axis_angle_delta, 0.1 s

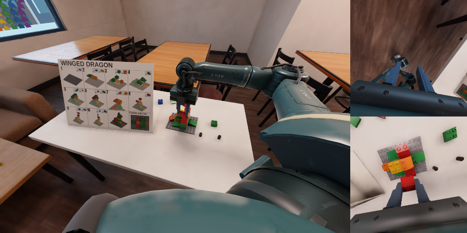R 454 -287 122, 0 1 -100, -77 -64 -1, 30. L 307 337 246, 0 0 -100, 82 -58 0, 40. Base. Head -30 44. Camera 101 -41 502, 63 -36 -69, -50 -87 0

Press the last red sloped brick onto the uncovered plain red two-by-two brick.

right position: -0.1 -1.0 -1.0; rotation: -0.13 0.06 0.99 3.5; gripper: 0.0
left position: 0.0 0.0 0.0
base: 0.0 0.0 0.0
head: 0.1 0.0
